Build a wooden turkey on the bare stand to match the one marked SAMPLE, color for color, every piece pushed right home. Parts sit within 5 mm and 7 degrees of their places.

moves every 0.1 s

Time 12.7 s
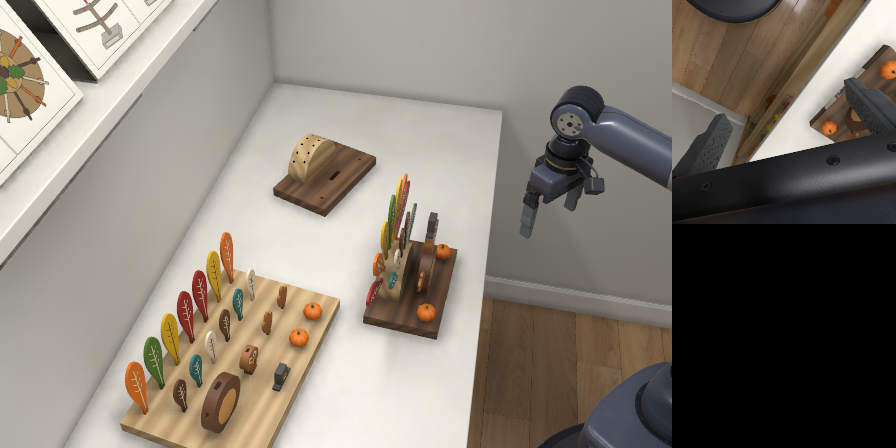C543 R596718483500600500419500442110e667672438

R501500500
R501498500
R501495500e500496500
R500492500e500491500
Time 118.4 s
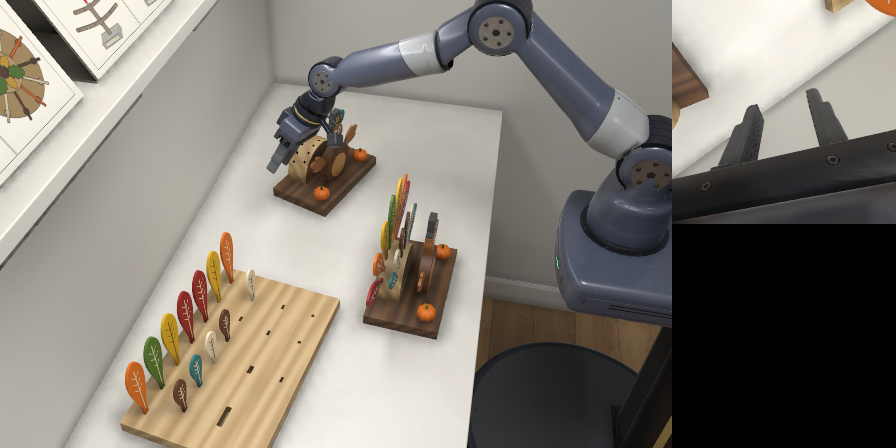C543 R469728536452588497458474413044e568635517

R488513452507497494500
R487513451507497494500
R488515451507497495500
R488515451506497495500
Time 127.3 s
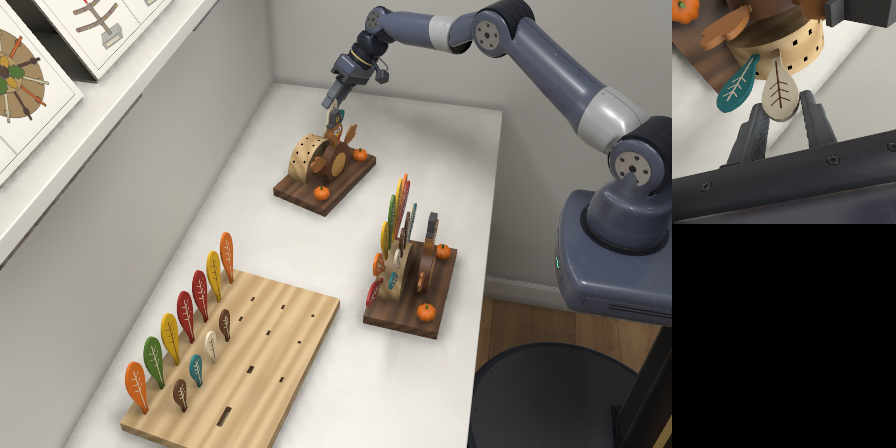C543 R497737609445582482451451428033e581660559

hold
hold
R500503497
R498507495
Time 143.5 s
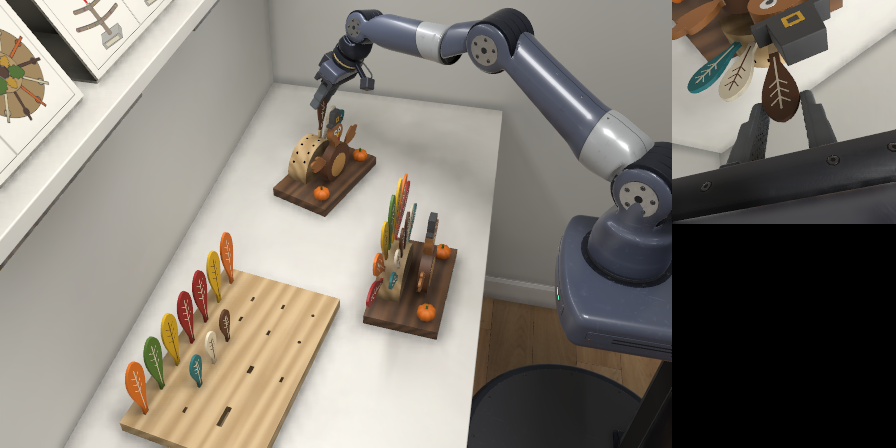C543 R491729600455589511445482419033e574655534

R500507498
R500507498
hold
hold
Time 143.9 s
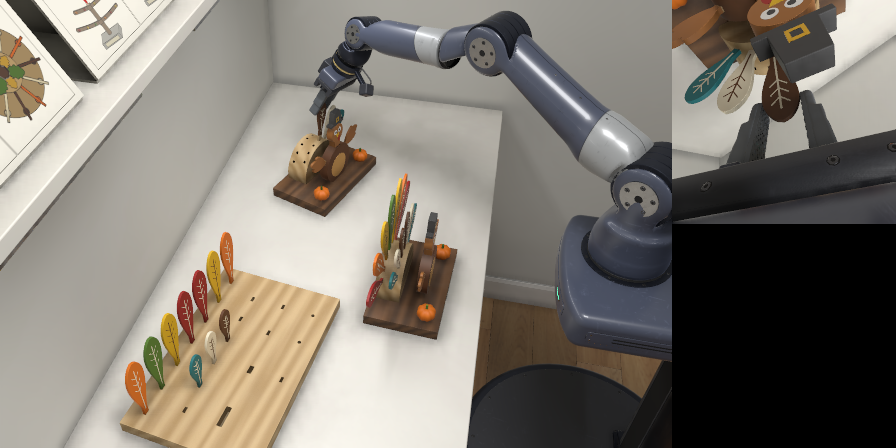C543 R491733599455589511445482419033e574656534

hold
R501504499
R500508498
R500510498
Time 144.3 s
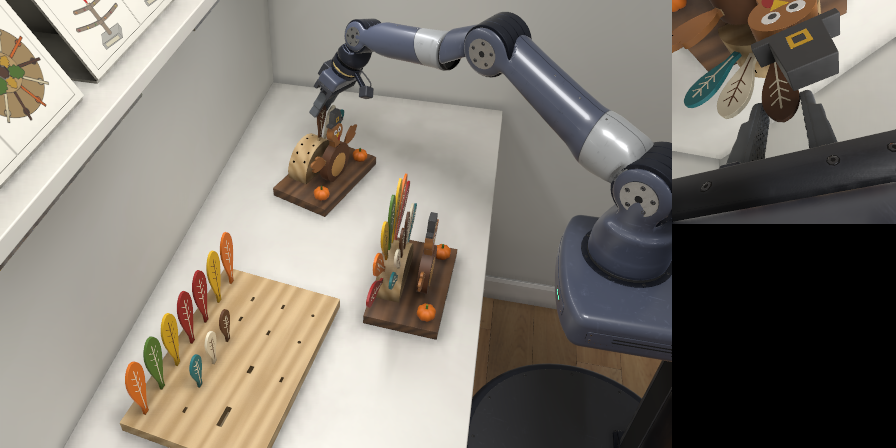C543 R491735599455589511445482419033e573657534

R500507498
R500504498
hold
R501502499
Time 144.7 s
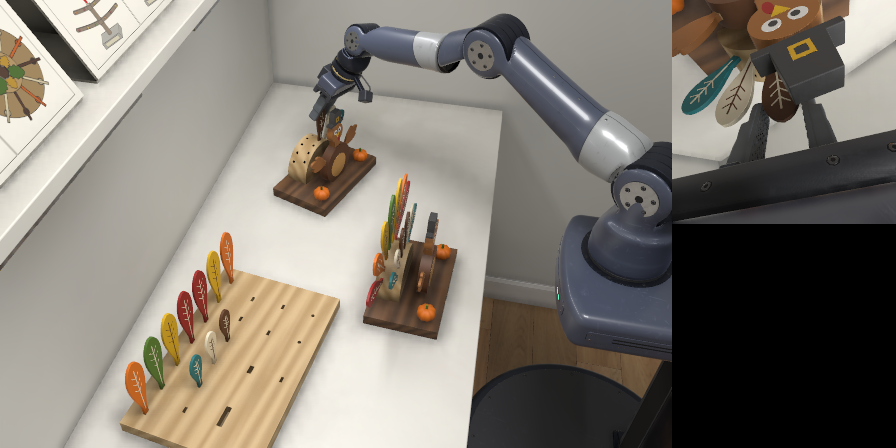C543 R490736598455589511445482419033e573657534

R501502499500499500500
hold
R501502499500500500500
hold
R501502499500500500510
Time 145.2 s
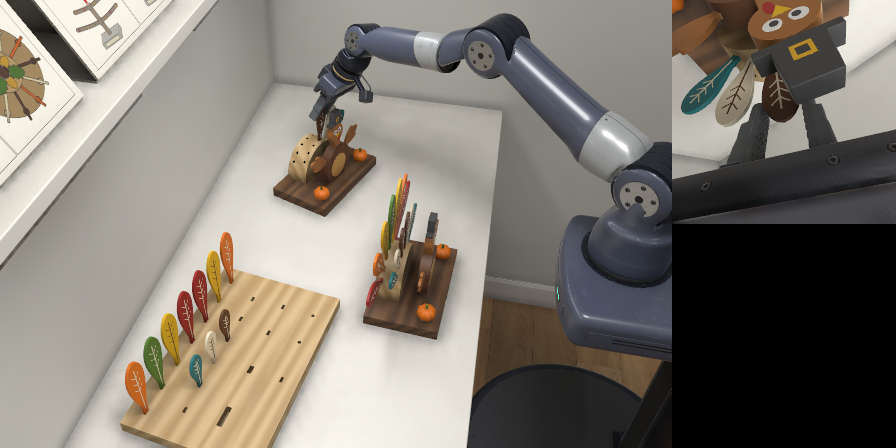C543 R490736598455588511445482418033e573657534

R501501499500500500504
hold
R502498500
R501496500
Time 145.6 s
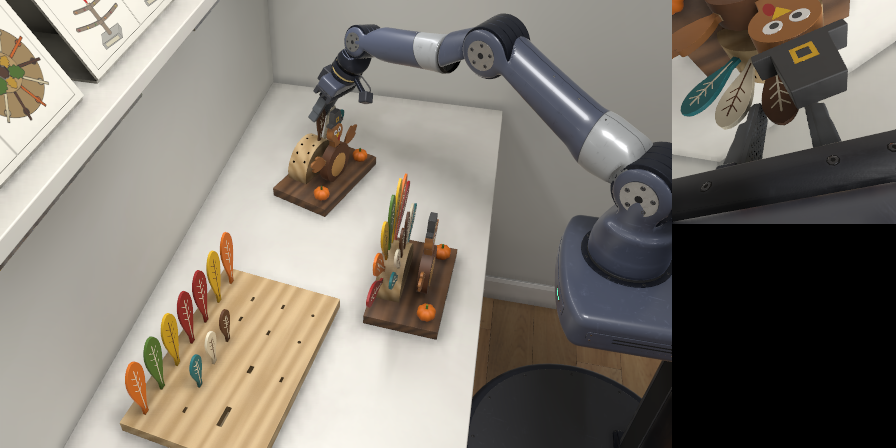C543 R490737598455588511445482418037e573657534

R502489501
R502481501500500500507
R501472496502497500500
R499469487504493500500
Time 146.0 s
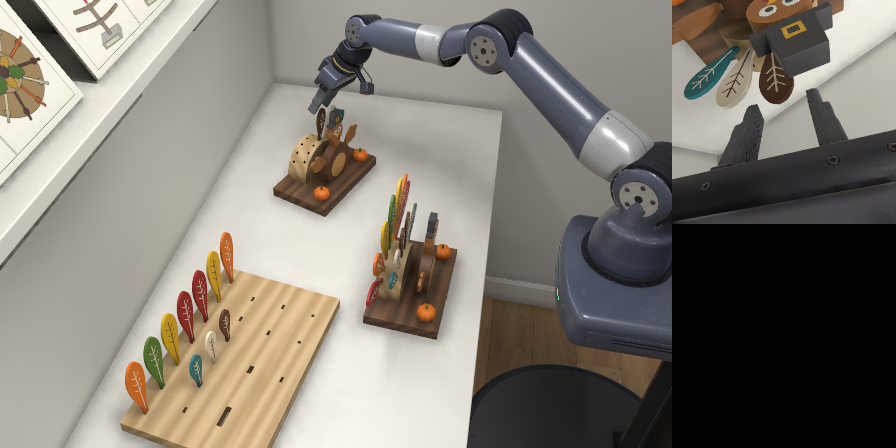C543 R491729598455588511446483417044e574653533

R493478470507488499500
R488489456510484499500
R485496448512480499500
R485499448513478499500
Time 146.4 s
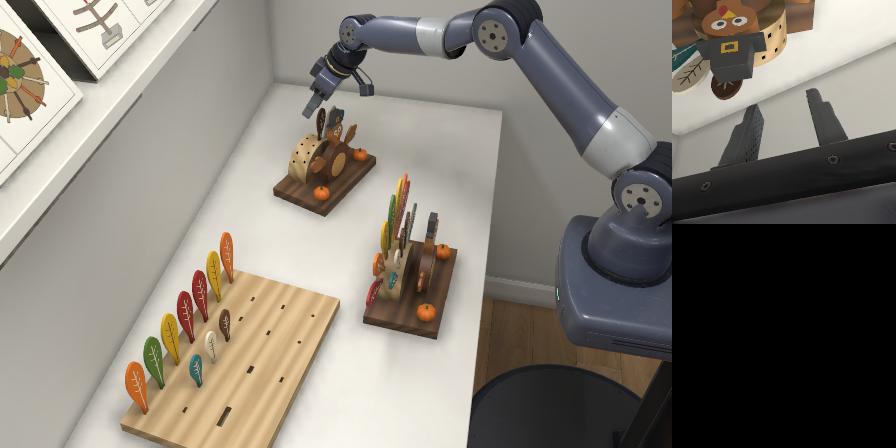C543 R487723585453588513463494407044e574641523

R485502448514477499500
R485502449514476498500
R485503449515475498500
R485504449516474498500
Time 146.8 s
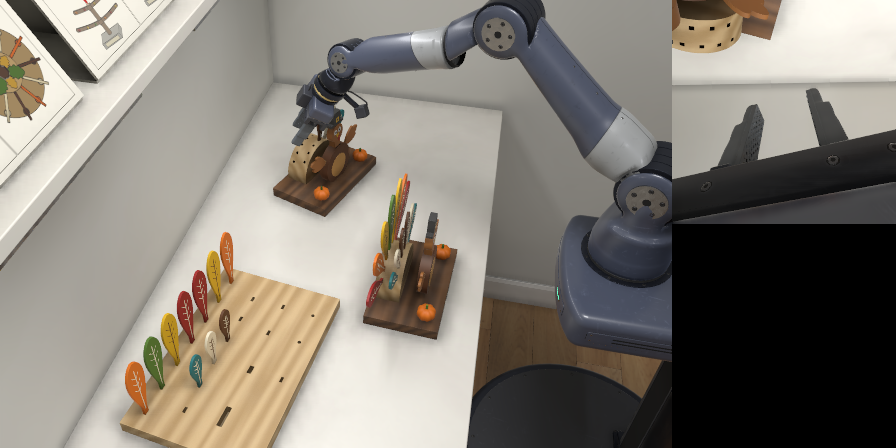C543 R479724562451586514498515401044e571635512

R486504450517474498500
R486504450518473498500
R485505449519472498500
R485506450519472497500
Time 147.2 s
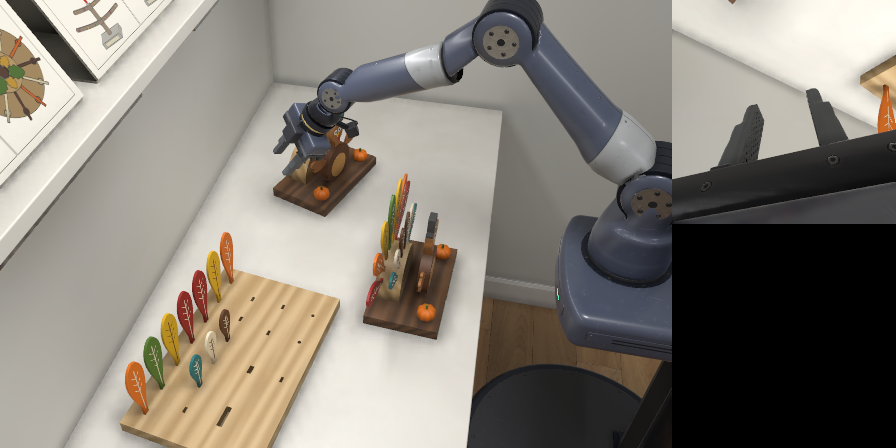C543 R471727538448583517541542419044e567632501

R485506449520472497500
R485506450520472497500
R485506451520472497500
R485507450521472496500
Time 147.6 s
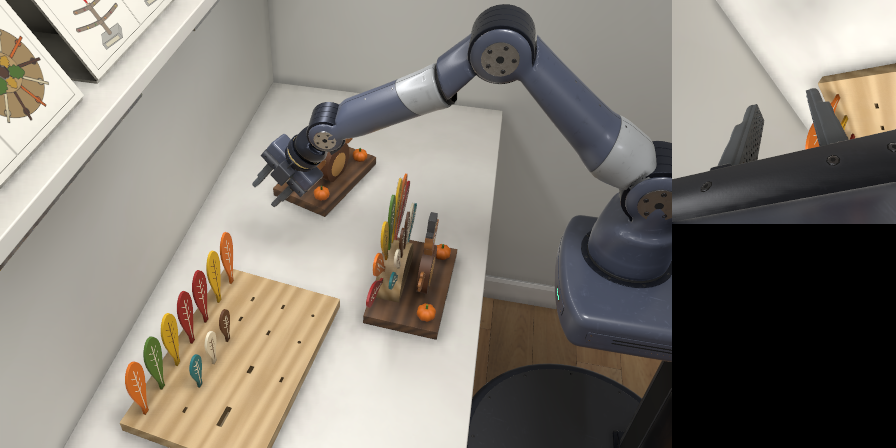C543 R464730519445581519568557454044e563633489

R485507450521472496500
R485506449521472496500
R485507450522473496500
R486507451521475496500
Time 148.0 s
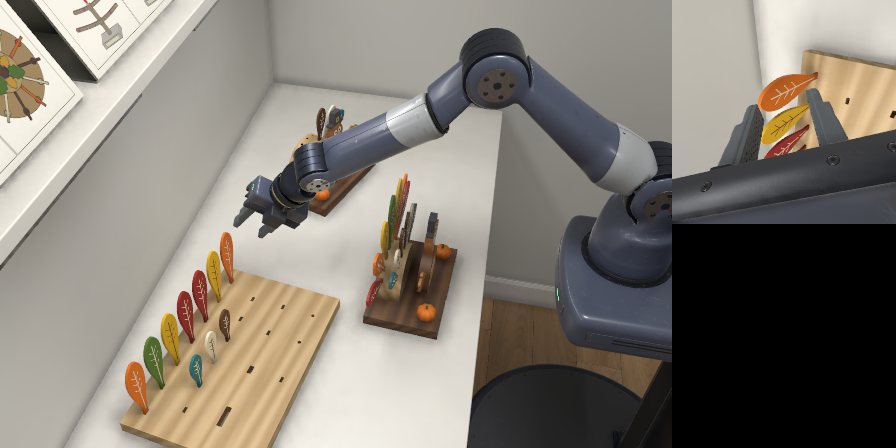C543 R456733494442579521581557511044e559637478

R485507449521475496500
R485507450521475496500
R485508451520476496500
R485508450519478496500
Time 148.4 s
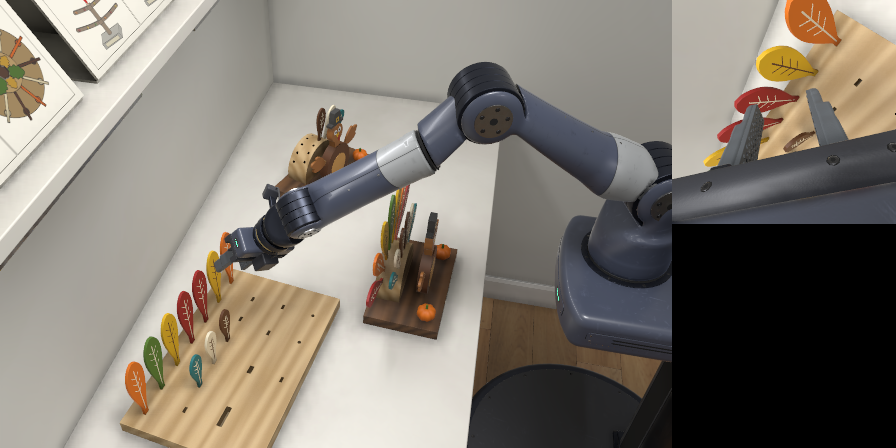C543 R449737472439576523572541556044e554645465

R485508450518479496500
R485508450518480496500
R486508452517482497500
R486509452516483497500
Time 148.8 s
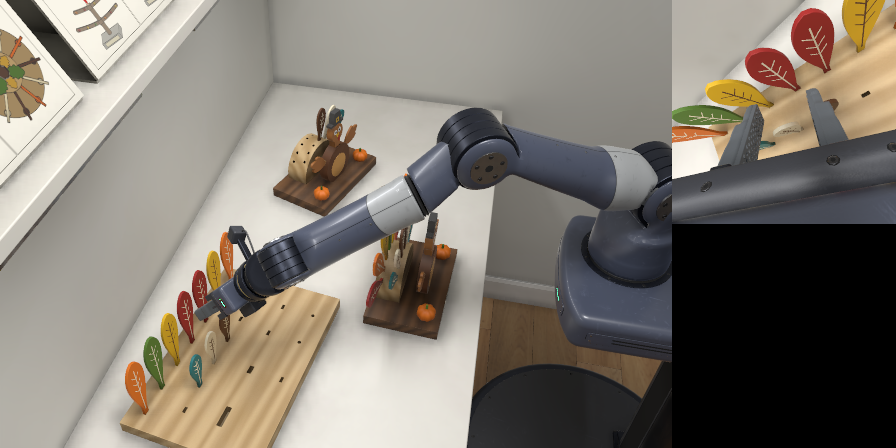C543 R442741454437574525556520581044e551657453

R488508458513486497500
R491507466509489498500
R494505476506492499500
R496503486504496500500
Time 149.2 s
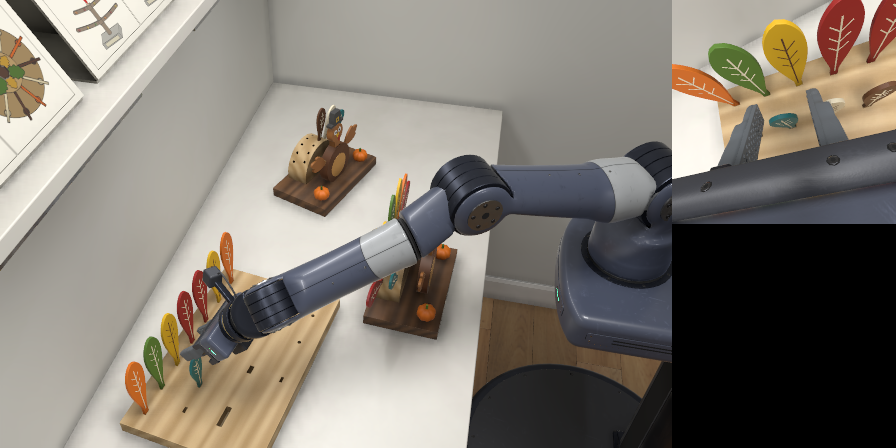C543 R437745436436572525538501592044e549670445

R498501493502498500500
hold
hold
hold
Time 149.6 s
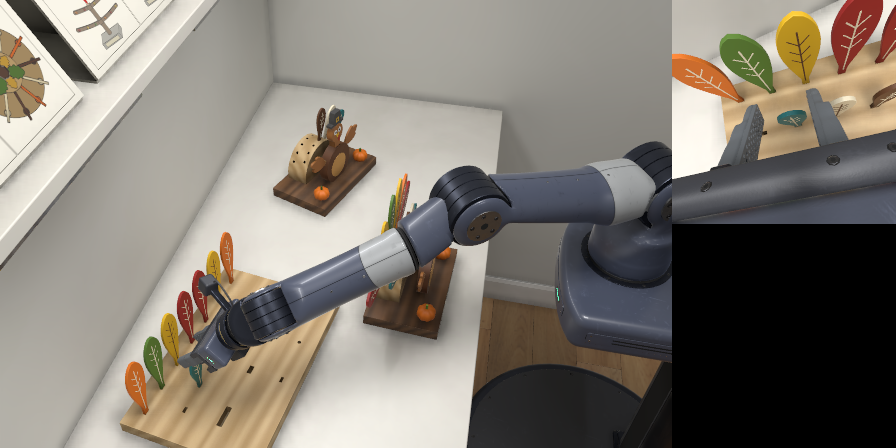C543 R436745434435572526537500593044e549673444

hold
hold
R502499502
R502499503
hold
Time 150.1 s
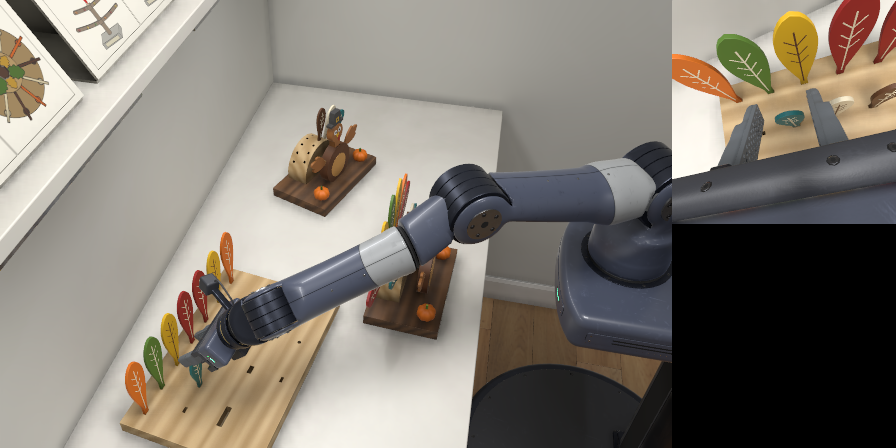C543 R436746434435572526537500593044e549673444

hold
hold
R500502500
R499507500
R499511500
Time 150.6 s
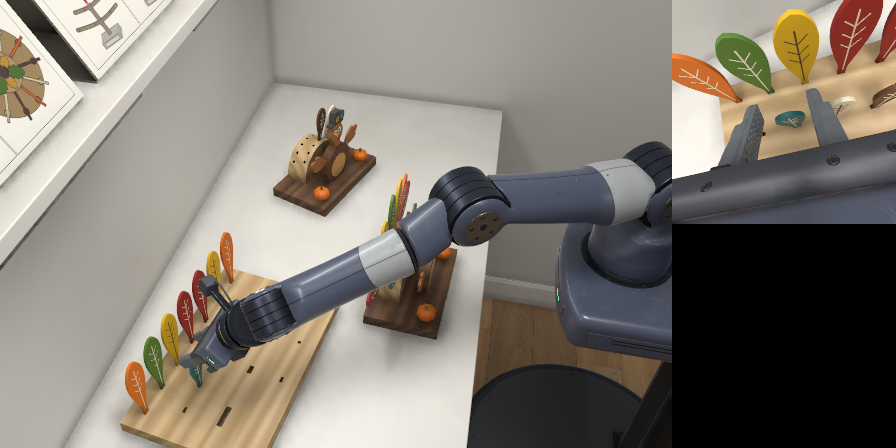C543 R436747434435572526537500593044e549675444

R499512500
R500511500
R501511500
R501509501
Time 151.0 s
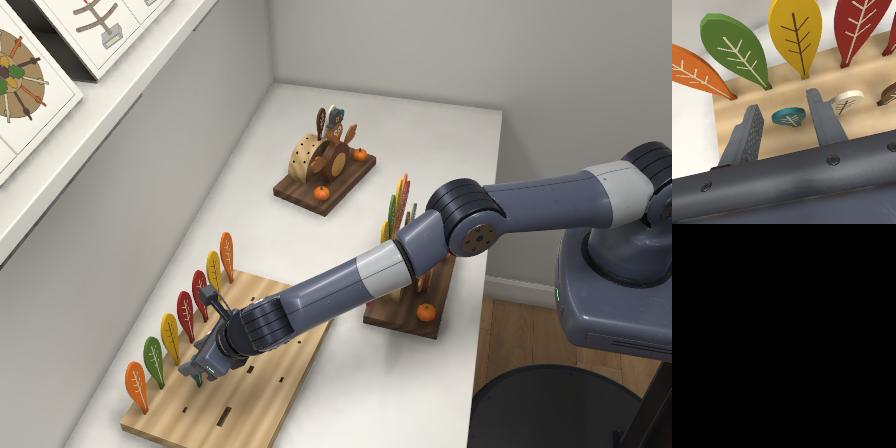C543 R435752434435572526537500593044e548680444

R501507501
R501502501
hold
hold
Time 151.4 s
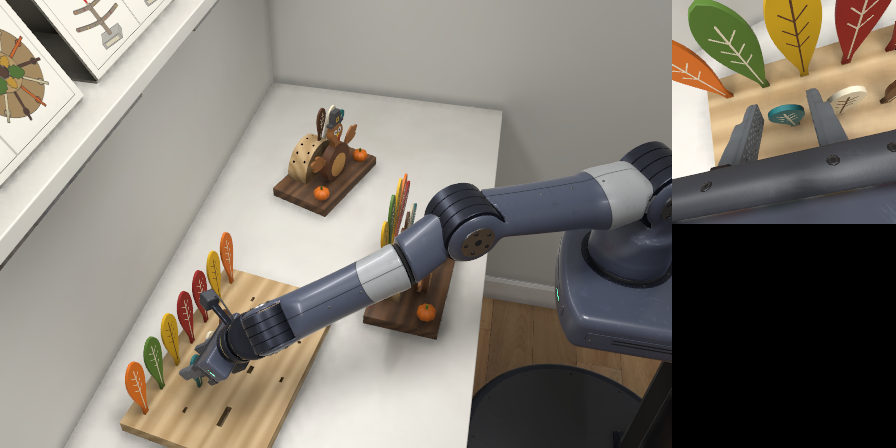C543 R435755434435572526537500593044e548682444

R501499500499500499478
hold
R501499501500500500500
hold
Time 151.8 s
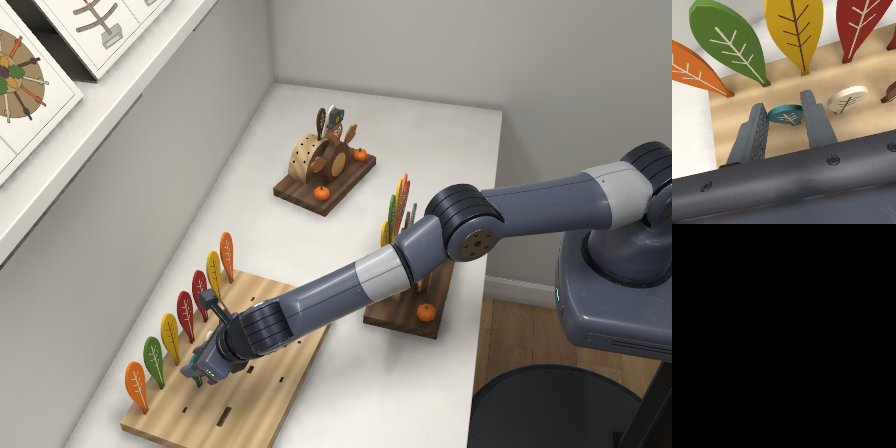C543 R435755434436573525537500593033e548682444

hold
hold
R502490502
R502479502499499501500
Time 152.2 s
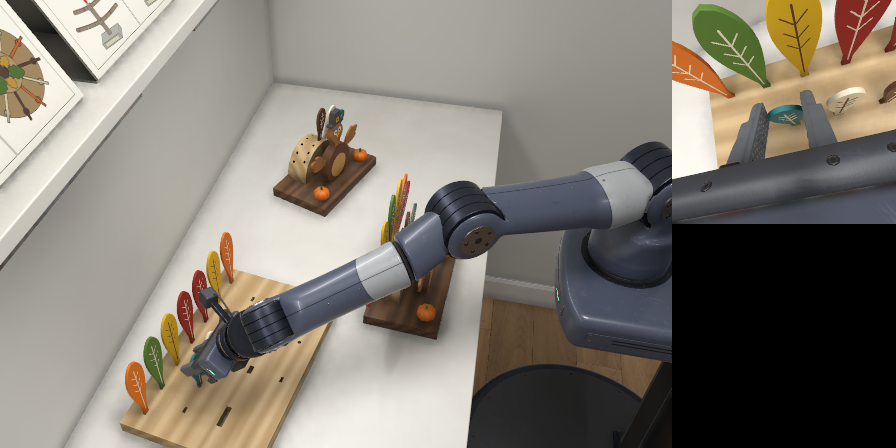C543 R435752434436572525536500593033e548681444

R501470502
R505468502500500500500
R520472504502501498500
R538478510505501497500
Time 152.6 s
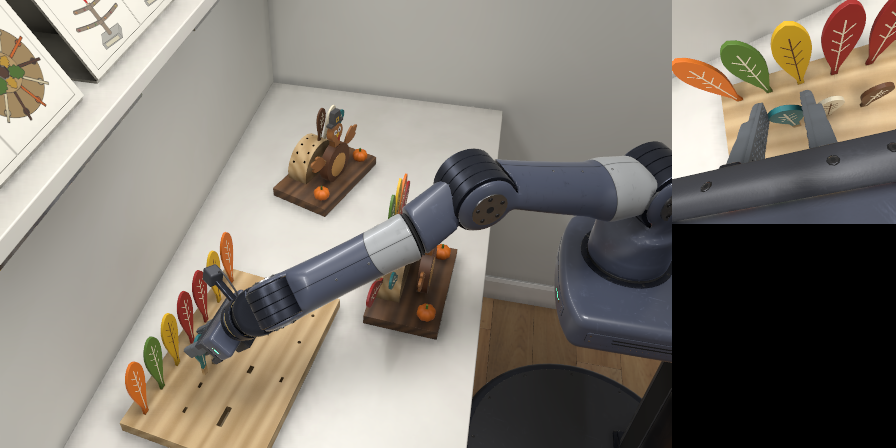C543 R438742435436572525536500593033e551666445

R543484524507502497500
R538488538507503496500
R529492548508503496500
R524494554509502496500
